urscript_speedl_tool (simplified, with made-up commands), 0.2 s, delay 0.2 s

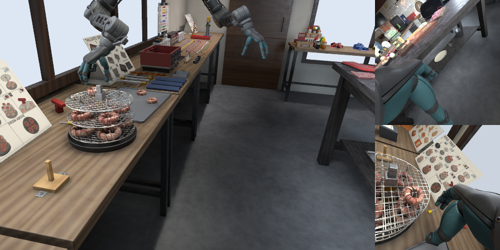R -354 323 1106, 0 100 1, -83 1 -56, 68, tips 15 5 124, 24 88 126, 6 88 126, -10 40 66. L 368 266 1522, 0 100 0, -86 0 52, 96, tips 15 12 123, 21 -106 124, 4 -106 125, -13 -107 122. Base. Camera 1368, 2 42 91, 100 -5 0

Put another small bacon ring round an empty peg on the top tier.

right: speedl(in_tool([-0.183, -0.081, 0.096, 0.00, 0.00, 0.00]), a=5)
right: rq_move(75)
right: set_thumb([0.000, 0.000, 0.000])
right: set_index([0.000, 0.000, 0.000])
right: set_middle([0.000, 0.000, 0.000])
right: set_ring([0.000, 0.000, 0.000])
left: speedl(in_tool([0.000, 0.000, 0.000, 0.00, 0.00, 0.00]), a=5)
left: rq_move(0)
left: set_thumb([0.000, 0.000, 0.000])
left: set_index([0.000, 0.000, 0.000])
left: set_middle([0.000, 0.000, 0.000])
left: set_ring([0.000, 0.000, 0.000])
set_base([0.000, 0.000, 0.00])
